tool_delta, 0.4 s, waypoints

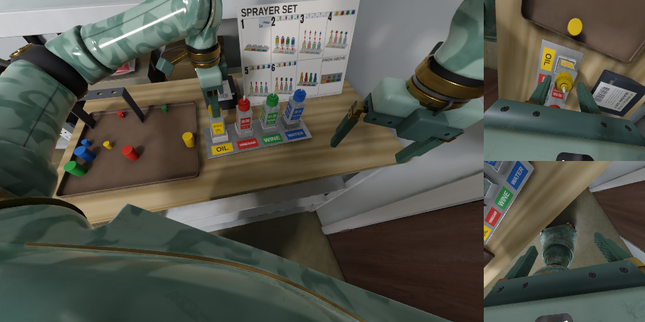R 243 255 177, 0 100 -1, 95 0 -31, 110. L -79 314 361, 0 100 -1, -30 1 95, 50. Base. Head 18 60. Camera 456, 0 87 50, 100 0 0

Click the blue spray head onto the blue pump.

R500500500 L536508461500500479500 B500500500
